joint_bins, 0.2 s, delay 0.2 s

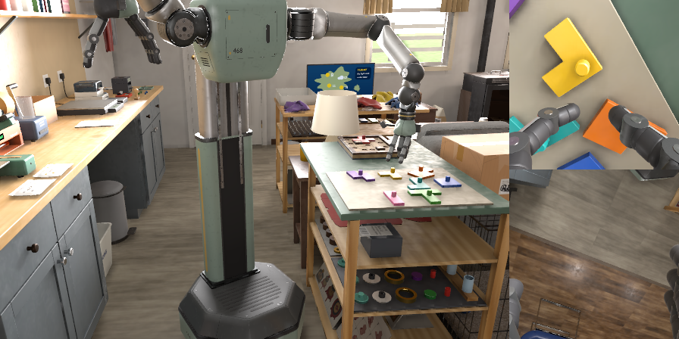R joints -6 139 1 98 -73 47 19, 430 -505 1295, 0 0 -100, 0 100 0, 126, tips 0 -75 145, 23 74 147, 0 74 147, -23 74 147. L joints 84 84 -117 100 -57 -6 39, 367 523 867, 0 -1 -100, -41 91 -1, 25, tips 0 22 145, 23 -103 129, 0 -21 146, -23 -102 129. Torso joints 839. Base. Camera 1422 -739 1365, -82 47 -33, 50 86 -2

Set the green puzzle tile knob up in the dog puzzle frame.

128 128 128 128 128 128 128 255 128 128 128 128 128 128 128 128 128 128 128 128 126 94 131 100 126 140 171 51 128 128 128 128 128 128 128 128 128 128 128 128 127 128 128 128
